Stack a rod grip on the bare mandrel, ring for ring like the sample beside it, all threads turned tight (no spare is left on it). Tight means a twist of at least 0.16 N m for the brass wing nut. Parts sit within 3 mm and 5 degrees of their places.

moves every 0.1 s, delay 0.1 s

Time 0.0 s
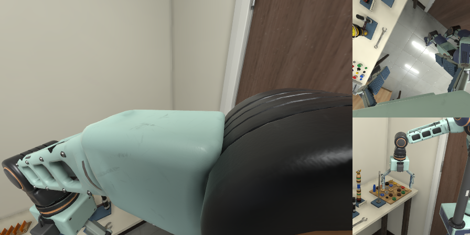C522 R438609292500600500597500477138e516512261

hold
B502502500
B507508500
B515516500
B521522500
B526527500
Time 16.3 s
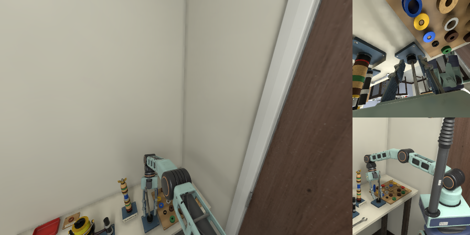C522 R462686359505583444600500509044e500594327

R513492516511505501500
R521498507512508501500
R526500503513510500500
R528501503514510500500
R530501502515510499500
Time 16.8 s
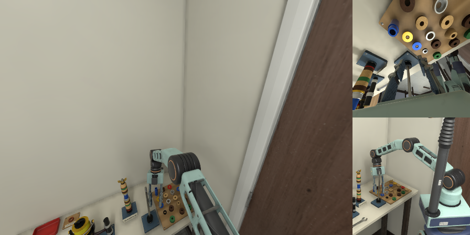C522 R472683366498593463600500495044e509567325

R531501502515511498500
R529501506515511497500
R528502513514511497497
R522502526512510497500
R514503540510508497500
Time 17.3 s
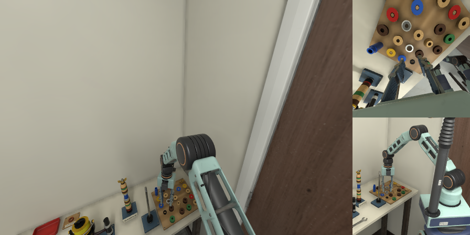C522 R488684370497600490597500475041e513552319

R505503549507505497500
R497502551504503498500
R494502547
R494502537
R496501523
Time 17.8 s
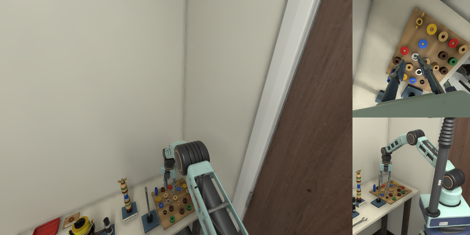C522 R489685395501600499595499468041e511568326

R498501510
hold
hold
hold
hold
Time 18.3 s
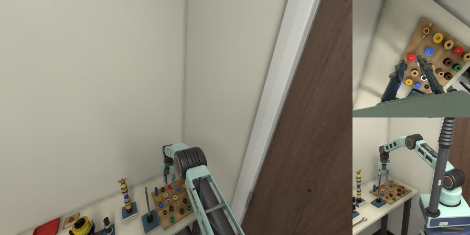C522 R488686400500600500595499468041e511571328

hold
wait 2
R500506500
R500513501
R500517501
R500517500
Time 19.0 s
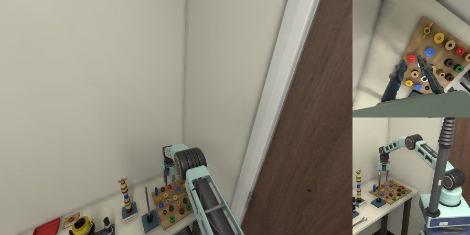C522 R488689400500600500595500468041e511574328

R500511500
R500505500
hold
R500500500500500500483
R500500500
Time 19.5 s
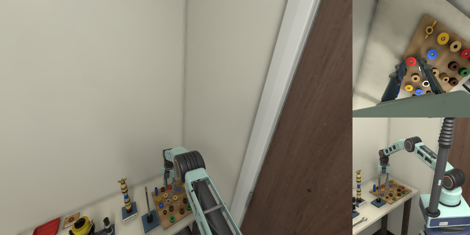C522 R488693400500600500595500468041e510576329

hold
hold
hold
R500500500500500500492
hold
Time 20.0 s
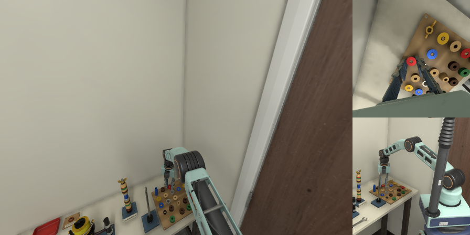C522 R488693400500600500595500468029e510576329

hold
R500486500
R499471498500499500500
R494458490500497500500
R489456481500495500500
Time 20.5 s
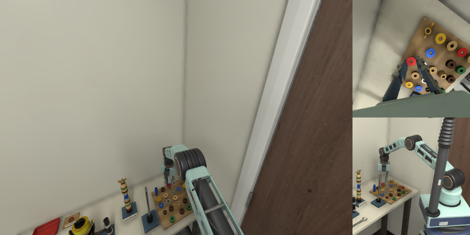C522 R488685399500600500595500469029e511567326

R485455474500493500500
R483459470499492500500
R482461469499492499500
R481462469499492499500
R481460468499491500500
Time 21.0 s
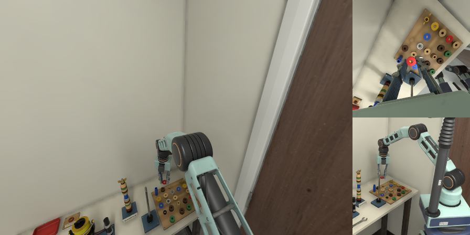C522 R479661384500600501598500482029e509545312

R482460468499491500500
R481461468499491500500
R481461468499491500500
R481461468499491500500
R482462469499492499500
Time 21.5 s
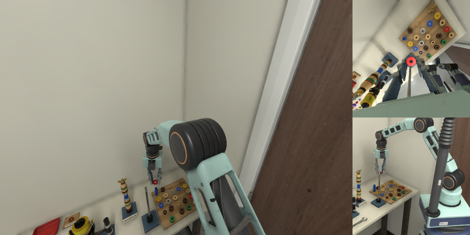C522 R469640367500600501600500500029e510529297

R484468474499493499500
R488476481499495500500
R494487490499497500500
R499496497500499500500
hold
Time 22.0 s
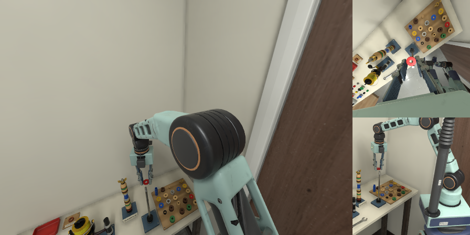C522 R462626357500600500600500509029e511524290

hold
hold
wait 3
R500500494
R501500488
R501500486
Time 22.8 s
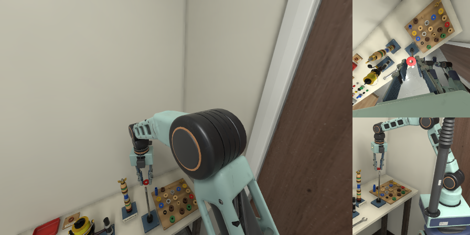C522 R462627355500600500600500509029e512523288

R501500488
R501500493
hold
hold
hold
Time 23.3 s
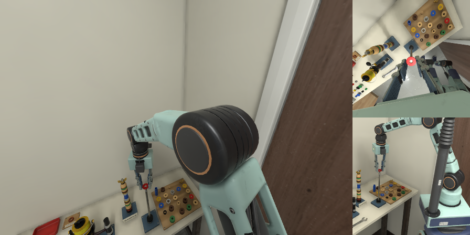C522 R463627351500600500600500509029e512522286

R500501500500500500507
R500503500
R500504500
R500505500
R500505500
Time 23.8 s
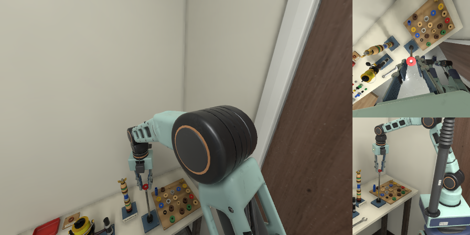C522 R463628351500600500600500509029e512522287

R500505500
hold
hold
hold
R499510500497500500500
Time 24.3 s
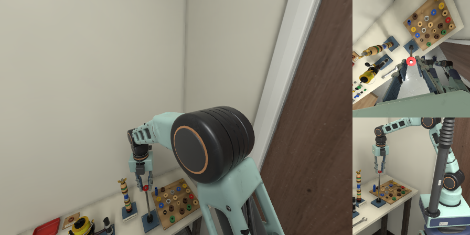C522 R463630351500600500600500509029e512522287

R499522501494500500500
R500532502489500499500
R500537502485500498500
R500540503483500499500
R500541503482500499500
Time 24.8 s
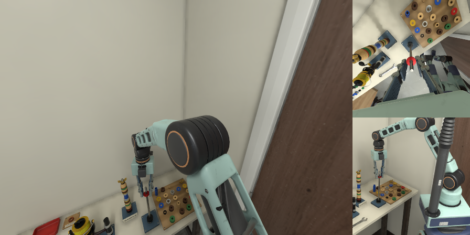C522 R463644351502598481600499510029e507537304

R500541503483500499500
R499542503483500498500
R499540503483500498500
R500540503484500499500
R500538502488500499500
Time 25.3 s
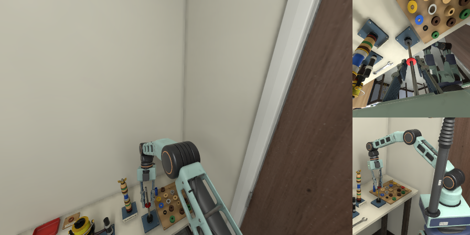C522 R463667353505586449600500510030e501571323

R500536501493501499500
R500535500497501500500
R500531500
R500520500
R499509500501500500511
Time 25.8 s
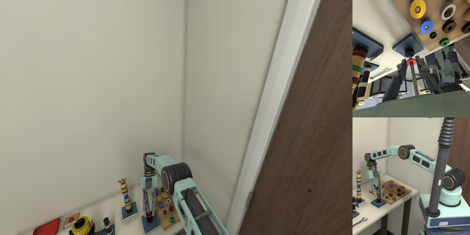C522 R463685353505580440600500509030e499590327

hold
hold
hold
hold
hold
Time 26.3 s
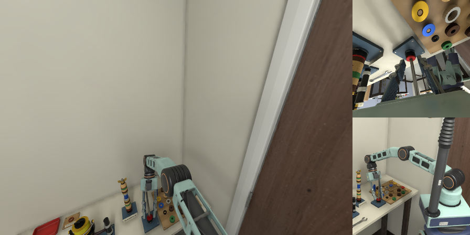C522 R463686353505580441600500509041e499590327

R499496513502500500500
R499492525505500500500
R502488528507500501500
R507484524509501501500
R514480516511502501500
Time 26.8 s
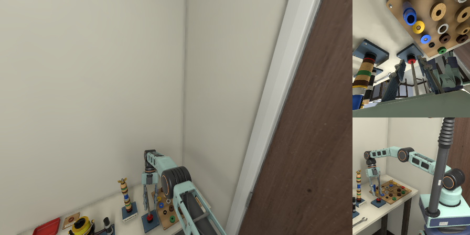C522 R464681364504586449600500508041e500589327

R520477508513502501500
R525473504514502501500
R529470504515502501500
R531469506517503500500
R531469507517503500500
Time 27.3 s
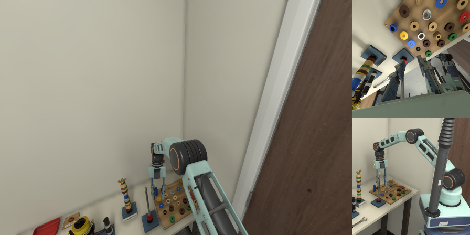C522 R478666368501597475600500504041e510552318

R525475510516503500500
R518486519514503500500
R507501527510502500500
R496516535507501499500
R487525537504501499500
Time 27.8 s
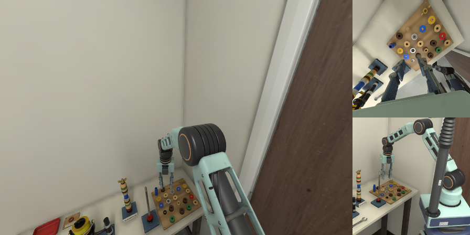C522 R485661378500600497600500499041e514540311

R482530537
R482529533501500500500
R485524526
R490516517
R496507507501500501500
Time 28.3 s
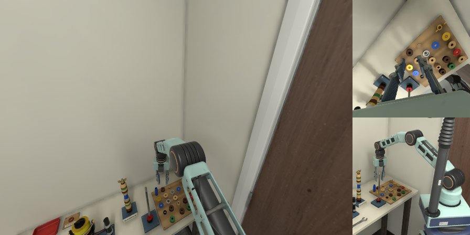C522 R477675395501600499600499499041e507564323

hold
hold
hold
hold
hold
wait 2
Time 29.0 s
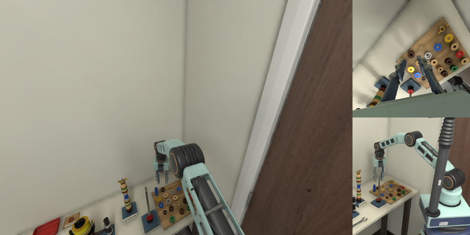C522 R477675396500600500600500499041e507564324

R499508500
R499518500
R500528500
R500533501
R500531501
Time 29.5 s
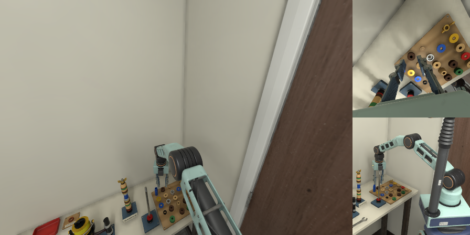C522 R477686396500600500600500499041e506571326

R500524500
R500513499
R500505500
R500501501
hold
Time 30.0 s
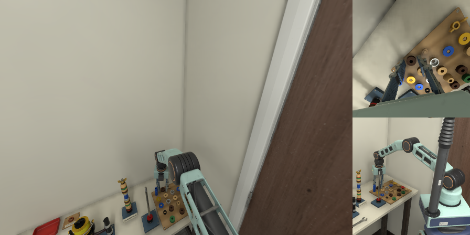C522 R477693396500600500600500499041e506576327

R500500500500500500483
hold
hold
hold
hold
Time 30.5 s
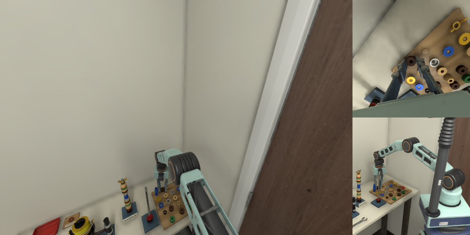C522 R477693396500600500600500499030e506576327

hold
R500500500500500500490
hold
hold
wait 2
R500485500
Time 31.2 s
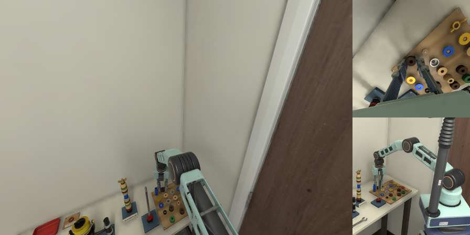C522 R477693396500600500600500499029e506576327

R500469500500499500500
R500455499
R500450497500499500500
R498446495500498500500
R497446493
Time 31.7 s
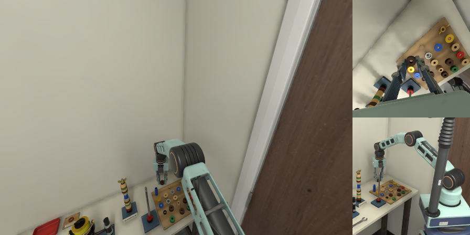C522 R476670395499600501600501501029e508560322

R496447491499499499500
R495447489499498499500
R493449485
R491451480499498500500
R488454474
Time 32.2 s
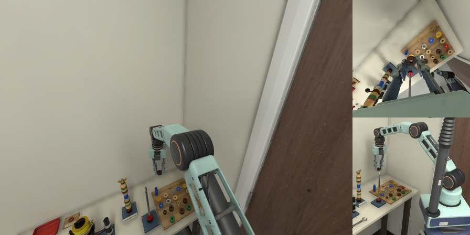C522 R473641387500600501600500504029e509543311

R486460468499498500500
R485469461
R486477455499498499500
R488485450
R490492449500498500500
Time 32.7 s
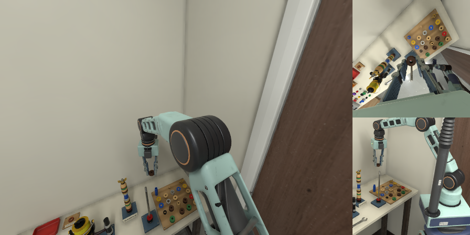C522 R465625365500600500600500507029e511527295

R493498456
R495501467499499500500
R497502483
R499501495
hold
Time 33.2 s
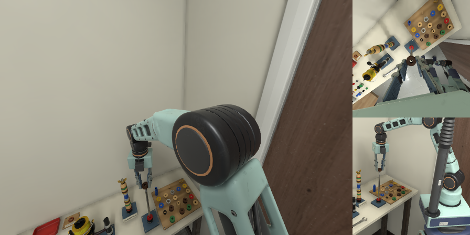C522 R463625350500600500600500509029e512521286

R501500501
hold
hold
R500501500500500500506
R500503500
R500504500
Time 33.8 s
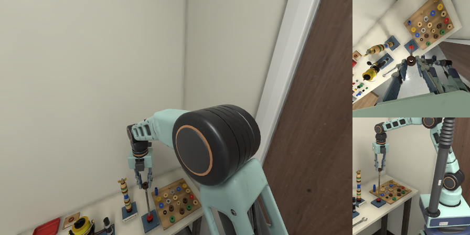C522 R463625351500600500600500509030e512521286

R500505500
R500506500
R500505500
hold
hold
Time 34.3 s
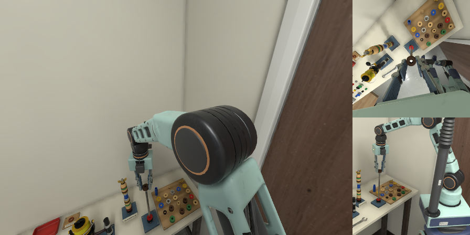C522 R463628351500600500600500509030e512522286

hold
R500510501497500500500
R500522501494500499500
R499533502489500499500
R499538502485500499500
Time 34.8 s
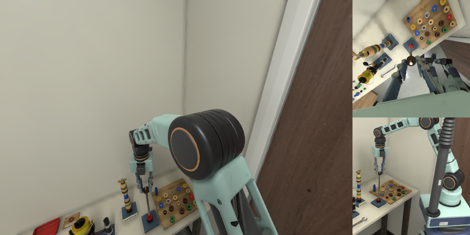C522 R463636351501600491600500509030e509527294

R500542503483500499500
R499541503483500499500
R499541503483500499500
R500542503483500498500
R500542503483500499500
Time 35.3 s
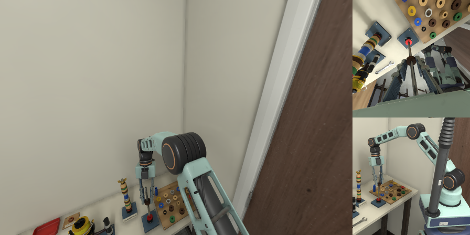C522 R463659352504591458600499509030e503554316

R500542503484500499500
R500540502488500499500
R500536501493500499500
R500533501497500500500
R500531500
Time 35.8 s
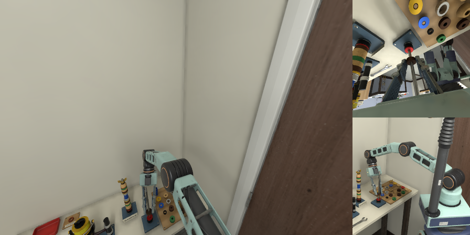C522 R463680353506580440600500510030e499586326

R500520500
R500508500501500500511
hold
hold
R499500501
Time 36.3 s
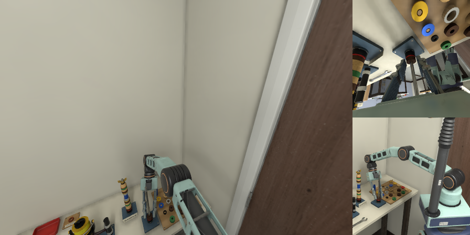C522 R463685353506580441600500510041e499589327

hold
R500500500
hold
hold
hold
R499497512502500500500
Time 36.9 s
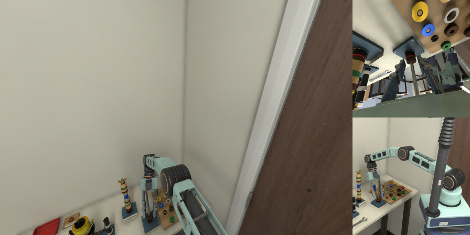C522 R463685353506580441600500510041e499590327

R499493524504501500500
R502491527506501501500
R508490523508502501500
R516487515510504501500
R523486507511505501500
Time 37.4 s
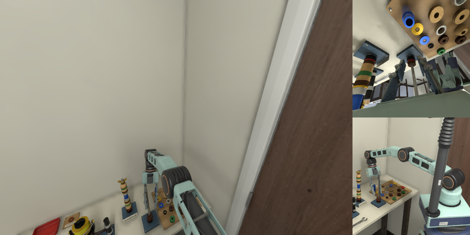C522 R465681364503586450600500507041e502584327

R527487506513506500500
R527490510514507500500
R524497514515507500500
R519504519515507499500
R514510524516507498500
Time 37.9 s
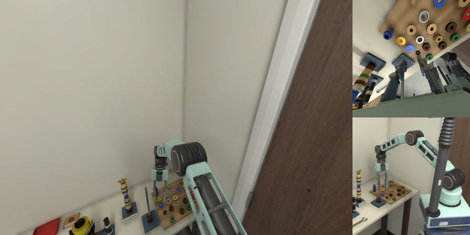C522 R478677370498596473600500495041e510559322

R509516528516507498500
R506518527514506498500
R503516523511504499500
R501511515508503499500
R501505506
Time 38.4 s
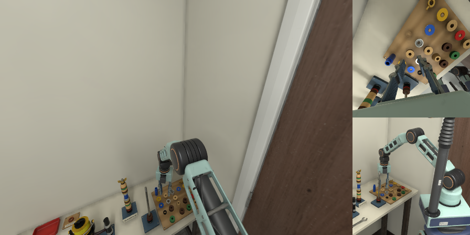C522 R483685384499600498599500484041e507559321

R500501501
hold
hold
hold
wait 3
R500507500
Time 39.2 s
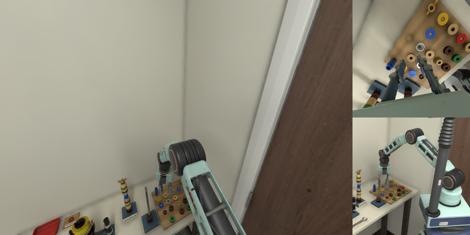C522 R483685384500600500599500483041e507559321

R500514500
R500517500
R499516501
R499511500
R500505500
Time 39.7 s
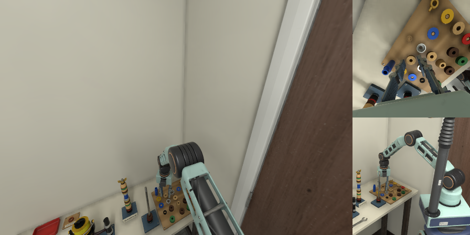C522 R483693384500600500599500483041e506564323

hold
hold
R500500500500500500483
hold
hold
